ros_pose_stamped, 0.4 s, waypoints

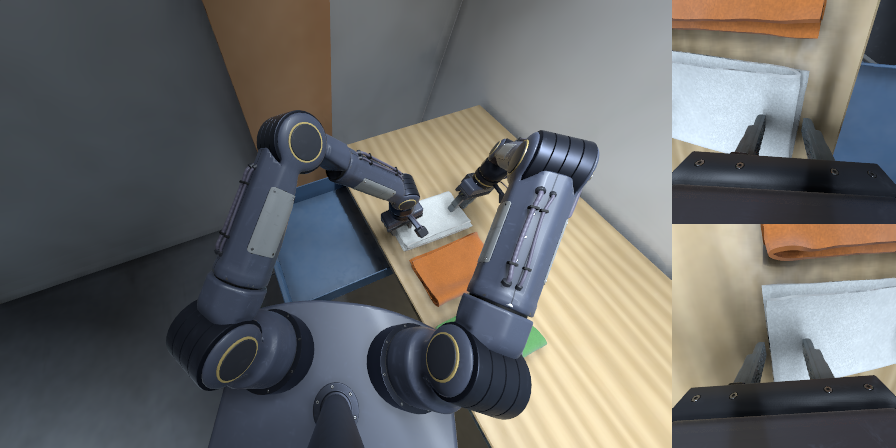R 556 -356 837, -10 20 -97, -47 86 23, 46. L 452 -162 838, 10 -20 -98, -46 86 -22, 46. Base. Head 6 60. Camera 40 5 1555, 49 5 -87, 10 -100 0
right_pose: {position: {x: 0.5565, y: -0.3562, z: 0.8370}, orientation: {x: 0.245, y: -0.963, z: -0.111, w: 0.026}}
right_gripper: {position: 0.0464}
left_pose: {position: {x: 0.4517, y: -0.1625, z: 0.8379}, orientation: {x: -0.244, y: 0.963, z: -0.109, w: 0.026}}
left_gripper: {position: 0.0458}
base: {forward: 0.0000, left: 0.0000, turn_left: 0.000}
head: {pan: 0.100, tilt: 1.050}

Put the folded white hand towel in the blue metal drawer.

right_pose: {position: {x: 0.5557, y: -0.3549, z: 0.8251}, orientation: {x: 0.245, y: -0.963, z: -0.110, w: 0.025}}
left_pose: {position: {x: 0.4526, y: -0.1642, z: 0.8263}, orientation: {x: -0.244, y: 0.963, z: -0.109, w: 0.026}}
base: {forward: 0.0000, left: 0.0001, turn_left: 0.000}
head: {pan: 0.102, tilt: 1.050}
